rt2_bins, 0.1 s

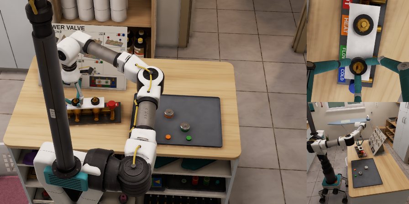R 505 181 93, 0 1 -100, -99 13 0, 31, tips 0 -22 199, 19 11 199, -19 11 199. Base. Camera -690 -415 1495, 66 14 -74, 21 -98 1

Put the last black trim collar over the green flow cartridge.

0 128 128 128 128 128 128 231 128 124 129 134 130 130 122 130 130 128 128 128
